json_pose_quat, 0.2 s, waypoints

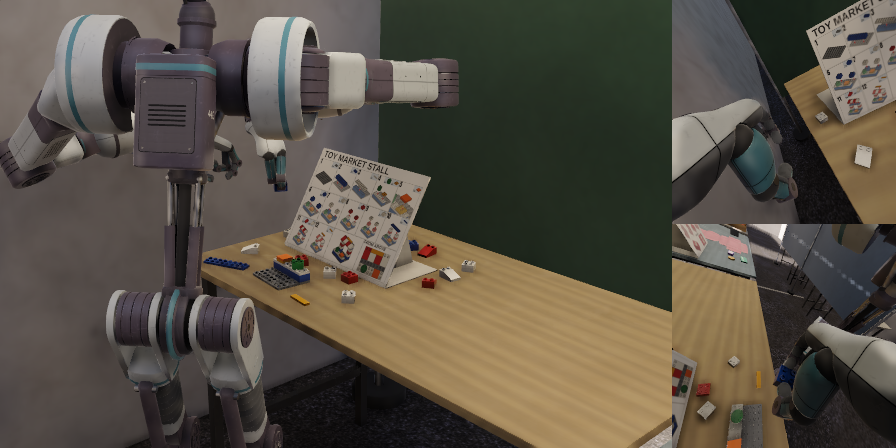R 356 -95 262, 6 -12 -99, -95 -30 -2, 14, tips 24 34 133, 26 81 135, 8 56 79. L 703 164 172, -10 -7 -99, -77 63 3, 24, tips 24 -27 133, 25 -89 135, 9 -55 92. Base. Camera -1552 -538 826, 94 15 -32, 16 -99 0
{"right": {"position": [0.356, -0.095, 0.262], "rotation": [0.030, 0.805, -0.590, 0.061], "gripper": 0.014, "thumb": [0.024, 0.034, 0.133], "index": [0.026, 0.081, 0.135], "middle": [0.008, 0.056, 0.079]}, "left": {"position": [0.703, 0.164, 0.172], "rotation": [0.062, 0.428, -0.902, 0.011], "gripper": 0.024, "thumb": [0.024, -0.027, 0.133], "index": [0.025, -0.089, 0.135], "middle": [0.009, -0.055, 0.092]}, "base": [0.000, 0.000, 0.000]}

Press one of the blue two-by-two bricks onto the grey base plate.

{"right": {"position": [0.352, -0.091, 0.207], "rotation": [0.023, 0.837, -0.544, 0.060], "gripper": 0.000, "thumb": [0.025, 0.045, 0.129], "index": [0.028, 0.069, 0.130], "middle": [0.009, 0.056, 0.079]}, "left": {"position": [0.703, 0.163, 0.172], "thumb": [0.024, -0.028, 0.134]}}
